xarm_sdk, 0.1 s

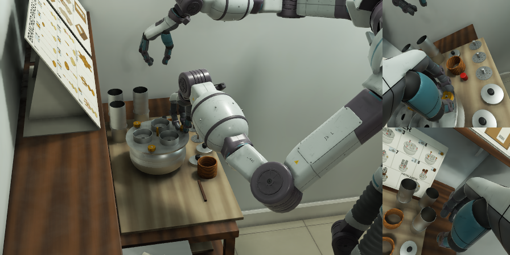R 800 -325 275, -1 0 -100, 100 6 -1, 32, tips 21 31 153, 34 84 155, 9 84 154. L 671 -74 149, 0 0 -100, -59 81 0, 12, tips 23 -42 152, 35 -76 155, 8 -72 154. Base. Camera 452 1608 1174, 10 -85 -52, -99 -12 1
right.set_servo_cartesian([800.5, -324.9, 275.3, -179.4, 0.1, 93.3])
right.set_gripper_position(230)
right.move_thumb(20.9, 31.5, 153.3)
right.move_index(33.6, 84.0, 154.9)
right.move_middle(9.1, 84.0, 154.2)
left.set_servo_cartesian([671.4, -73.6, 148.5, 179.9, -0.1, -143.9])
left.set_gripper_position(82)
left.move_thumb(22.5, -42.3, 152.1)
left.move_index(34.8, -76.2, 154.6)
left.move_middle(7.7, -72.4, 153.7)
base.move(0.0, 0.0, 0.0)

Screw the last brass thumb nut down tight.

right.set_servo_cartesian([800.4, -325.0, 275.1, -179.4, 0.1, 93.3])
right.move_thumb(21.0, 31.3, 153.4)
right.move_index(33.6, 83.7, 154.9)
right.move_middle(9.1, 84.1, 154.2)
left.set_servo_cartesian([670.9, -72.7, 150.5, 179.8, -0.1, -144.2])
left.set_gripper_position(0)
left.move_thumb(16.7, -70.3, 140.1)
left.move_index(30.8, -58.2, 147.6)
left.move_middle(8.7, -62.4, 148.7)
base.move(-0.1, 0.1, 0.0)
